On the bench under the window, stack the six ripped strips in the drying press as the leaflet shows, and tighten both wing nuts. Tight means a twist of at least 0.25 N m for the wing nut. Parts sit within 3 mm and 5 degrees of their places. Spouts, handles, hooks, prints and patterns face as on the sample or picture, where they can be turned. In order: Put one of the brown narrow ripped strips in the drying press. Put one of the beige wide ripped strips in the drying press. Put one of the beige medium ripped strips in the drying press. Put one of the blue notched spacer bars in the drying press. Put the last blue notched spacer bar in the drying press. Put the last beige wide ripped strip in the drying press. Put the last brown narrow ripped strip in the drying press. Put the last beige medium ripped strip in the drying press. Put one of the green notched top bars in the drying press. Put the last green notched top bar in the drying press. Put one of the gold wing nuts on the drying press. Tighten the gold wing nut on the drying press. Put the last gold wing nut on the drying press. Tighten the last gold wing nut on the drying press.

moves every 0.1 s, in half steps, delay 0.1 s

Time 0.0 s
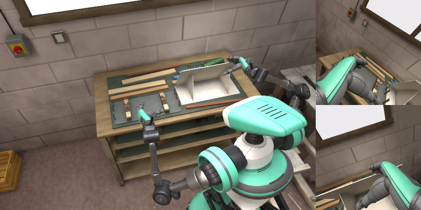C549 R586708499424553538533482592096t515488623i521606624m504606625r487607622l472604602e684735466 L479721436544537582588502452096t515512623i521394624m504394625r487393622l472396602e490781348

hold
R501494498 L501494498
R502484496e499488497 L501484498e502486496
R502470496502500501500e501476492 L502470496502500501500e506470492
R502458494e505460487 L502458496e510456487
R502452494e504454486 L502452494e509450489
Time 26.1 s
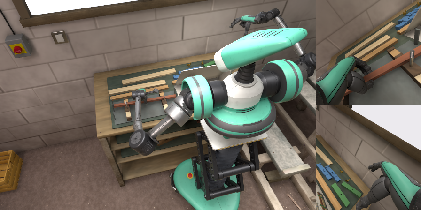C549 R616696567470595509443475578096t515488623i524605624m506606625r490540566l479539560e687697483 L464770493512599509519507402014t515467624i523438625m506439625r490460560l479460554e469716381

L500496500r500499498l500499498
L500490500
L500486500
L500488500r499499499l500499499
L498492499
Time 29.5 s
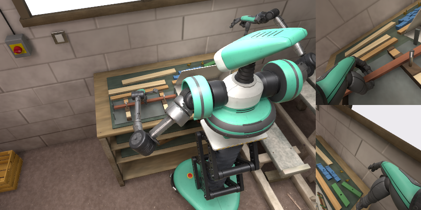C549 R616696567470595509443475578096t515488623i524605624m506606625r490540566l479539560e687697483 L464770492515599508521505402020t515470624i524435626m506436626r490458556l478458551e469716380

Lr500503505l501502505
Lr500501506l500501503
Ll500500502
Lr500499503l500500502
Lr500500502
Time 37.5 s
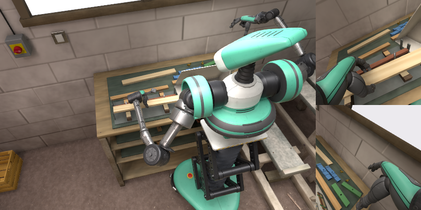C549 R616696567470595509443475578096t515488623i524605624m506606625r490540566l479539560e687697483 L467756474526596507522501402038t514479624i524427625m506426625r490457556l478458551e485724368

L498512499e500496497
L498522499
L500526500498498499500
L500530500
L500528500
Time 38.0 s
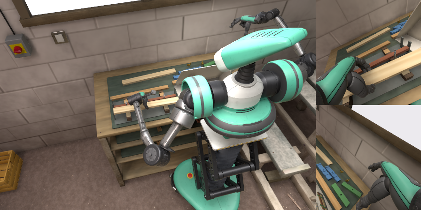C549 R616696567470595509443475578096t515488623i524605624m506606625r490540566l479539560e687697483 L467760474526596506522500403038t514479624i524427625m506426625r490457556l478458551e485723368

L500530500500498500500
L500528500
L500524500
L500516500
L498508503
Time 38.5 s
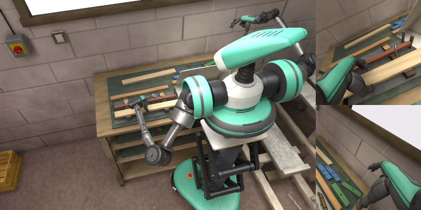C549 R616696567470595509443475578096t515488623i524605624m506606625r490540566l479539560e687697483 L467767474527596506524500403038t514479624i524427625m506426625r490457556l478458551e486725368

L499504504
L501502498
L502500491
L500502493
L500502500
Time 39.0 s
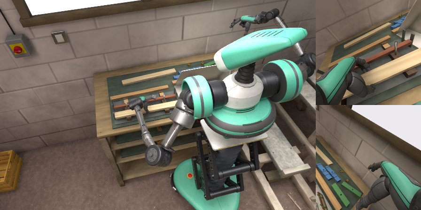C549 R616696567470595509443475578096t515488623i524605624m506606625r490540566l479539560e687697483 L467769474527596506524500403038t514479624i524427625m506426625r490457556l478458551e487725368

L500504503
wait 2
Lt502482496i498511498m500506499
Lt501494499i499504499m500502499
Lt500501500i500499500m500499500
Lt500501500i501499500m500499500
Lt500501500i501498500m500498500
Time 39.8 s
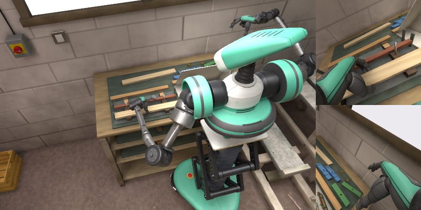C549 R616696567470595509443475578096t515488623i524605624m506606625r490540566l479539560e687697483 L467769474527596506524500403041t514481624i524426625m506425625r490457556l478458551e487725368

Lt500502500i500498500m500497500
Lt500506500i500495500m500495500r500501501l500501501
Lt501505500r500501502
Li500497500m500499500r500502506l501502505
Lr500501504l501501504
Lr500502507l501501506
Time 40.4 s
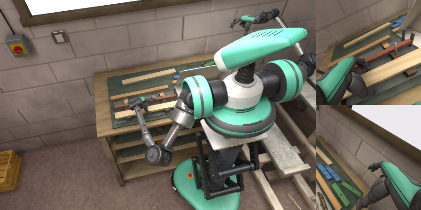C549 R616696567470595509443475578096t515488623i524605624m506606625r490540566l479539560e687697483 L467769474527596506524500403051t515486624i524420625m506420625r490459559l478460554e487725368

Lr500501505l500501504
Ll500501504
Lr500500502
hold
Lm500499500
L500498500
L500492500
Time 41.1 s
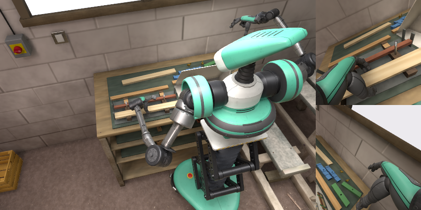C549 R616696567470595509443475578096t515488623i524605624m506606625r490540566l479539560e687697483 L467769474527596506524500403051t515486624i524420625m506420625r490460566l478461560e487725368

L500482500
L499474502
L496468512
L491468528
L482476551499500502500t500495500i500505500m500504500
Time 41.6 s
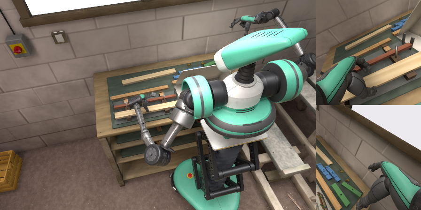C549 R616696567470595509443475578096t515488623i524605624m506606625r490540566l479539560e687697483 L467764476527596506524500403051t515486624i524420625m506420625r490460566l478461560e485725369

L475490574
L470502590m500504500
L467510598t500496500i499502500m500501500
L467516602t501490498i499505499m500504499r500500498l501499498
L467520602t500499500i500501500m500501500r500500501l501500500
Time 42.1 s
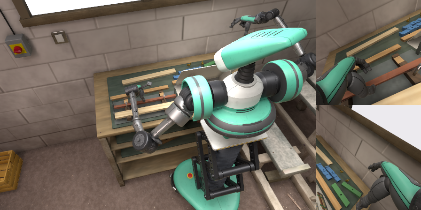C549 R616696567470595509443475578096t515488623i524605624m506606625r490540566l479539560e687697483 L460763496526596505523499403041t515481624i524425625m506424625r490460566l478461560e472723385

L469520596502498504500t500502500i500499500r500500501
L471520586m500499501r500500501
L479518569
L487514548
L494508525
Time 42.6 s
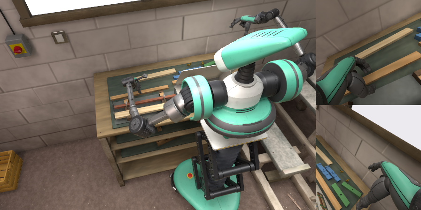C549 R616696567470595509443475578096t515488623i524605624m506606625r490540566l479539560e687697483 L453768517525597505524499403041t515481624i523425625m506425625r490460566l479461560e466723408

hold
L500500503
hold
hold
L500508500
L500516500
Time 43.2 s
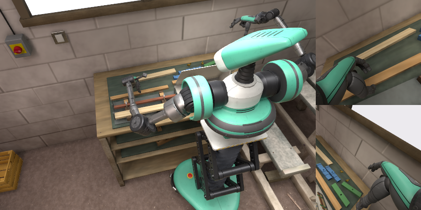C549 R616696567470595509443475578096t515488623i524605624m506606625r490540566l479539560e687697483 L452768519525597506524500403041t515481624i523425625m506425625r490460566l479461560e466724411

L500524500
L502526501
L502528501
L500524500
L500518500
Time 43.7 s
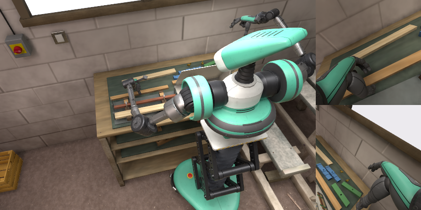C549 R616696567470595509443475578096t515488623i524605624m506606625r490540566l479539560e687697483 L452774520525597506524500403041t515481624i523425625m506425625r490460566l479461560e468726412

L500512500
L500508500
hold
hold
Lt500497500i500502500m500502500
Lt500492500i500508500m500508500
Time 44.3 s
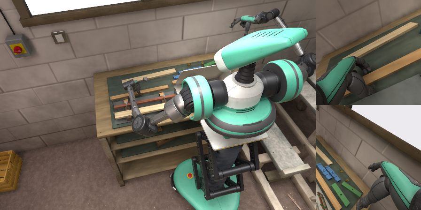C549 R616696567470595509443475578096t515488623i524605624m506606625r490540566l479539560e687697483 L452777520525597507524500403041t515481624i523425625m506425625r490460566l479461560e469727412

Lt500488500i500512500m500511500
Lt500489500i500511500m500512500
Lt500499500i500499500m500499500
Lt501491497i499502498m499500498r500500498l500500498
Lt502482494i499507497m499504497r500500497l500500497
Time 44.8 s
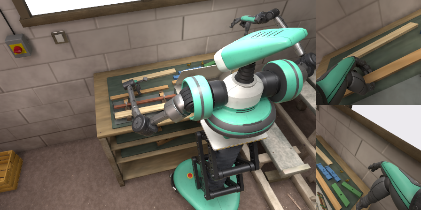C549 R616696567470595509443475578096t515488623i524605624m506606625r490540566l479539560e687697483 L452777520525597507524500403027t515474625i524432626m507432625r490460566l479461560e468727412

Lt502479493i499510497m499508497
Lt502480494i499514497m500511497r500500497l501500497
Lr500500497
Li498514496l501499498
Lr500500497l500500498
hold
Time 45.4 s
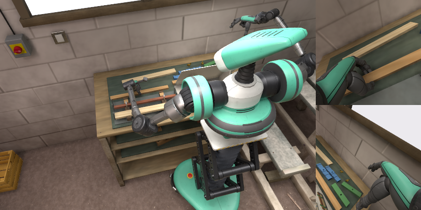C549 R616696567470595509443475578096t515488623i524605624m506606625r490540566l479539560e687697483 L452777520525597506524500403024t515472624i524433625m507432624r490460561l479461555e469727412

Lt502479493i498512497r500499497l500500498
L500498500
L500492500
L500482500t502482495i499510497m499508498r499499498l500499499
L500470500t502486496i499509497m499506498
